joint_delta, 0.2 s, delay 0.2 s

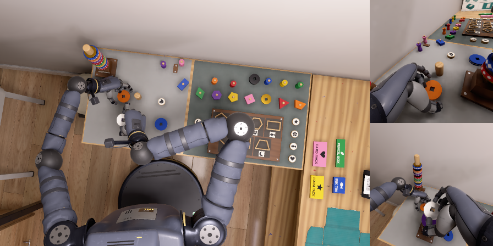R joints 99 25 -93 129 51 -81 131, 448 43 271, 10 48 -87, 98 -22 0, 26, tips 16 19 107, 16 75 108, 6 45 62, -10 42 56, -22 42 50. L joints 52 22 -54 56 95 -69 -32, 577 76 24, -41 -27 -87, -56 83 0, 47, tips 16 -4 124, 15 -89 124, 7 -43 74, -10 -40 66, -21 -39 60. Torso joints 728. Base. Camera 333 -174 1458, 7 -1 -100, -9 -100 0

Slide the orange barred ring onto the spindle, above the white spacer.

R454495456496430516521485t500508498i501491498m500500500r500500501l500500500 L490480502456499509463488t500490485i500508487m500500500r500500500l500500500 T502 B500500500
